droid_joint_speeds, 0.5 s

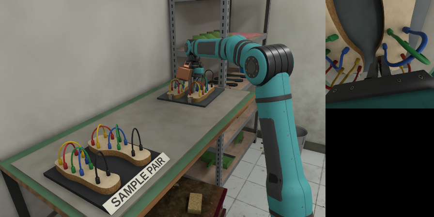R joints 36 16 81 7 91 -138, 662 -405 57, -4 19 -98, -98 -19 0, 10. Camera 47 670 490, 56 -73 -39, -81 -58 -6

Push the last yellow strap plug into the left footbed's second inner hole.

[0.00, 0.00, -0.04, 0.00, 0.04, 0.00, 1.00]
